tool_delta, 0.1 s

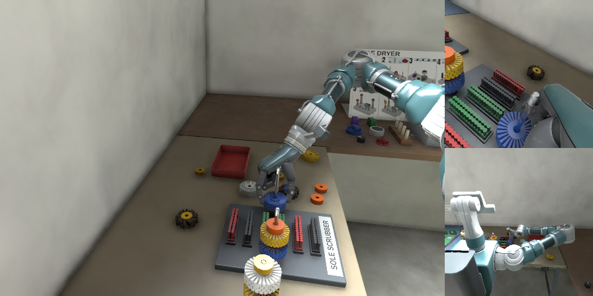R 136 471 650, 2 93 -36, -100 -1 -10, 34, tips 15 12 124, 15 78 125, 6 45 63, -10 43 56, -22 41 51. Base. Camera 538, 0 45 89, 100 -1 0

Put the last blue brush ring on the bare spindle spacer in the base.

R500500500500500500484t500511499i501490499m500500500r500499500l500500500
